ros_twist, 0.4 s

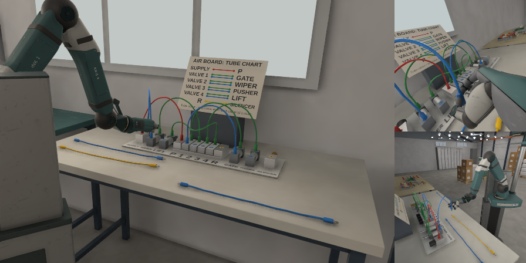R 258 -502 141, 74 -46 -49, -52 -85 0, 1, tips 18 35 105, 19 57 108, 6 45 62. Base. Camera -877 -60 502, 82 -49 -29, -51 -86 4

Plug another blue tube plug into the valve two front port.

twist: {linear: {x: 0.000, y: 0.000, z: 0.000}, angular: {x: 0.00, y: 0.00, z: 0.00}}
gripper: {position: 0.000}
thumb: {thumb_x: 0.000, thumb_y: 0.000, thumb_z: 0.000}
index: {index_x: 0.000, index_y: 0.000, index_z: 0.000}
middle: {middle_x: 0.000, middle_y: 0.000, middle_z: 0.000}
cmd_vel: {linear: {x: -0.255, y: -0.001}, angular: {z: 0.004}}
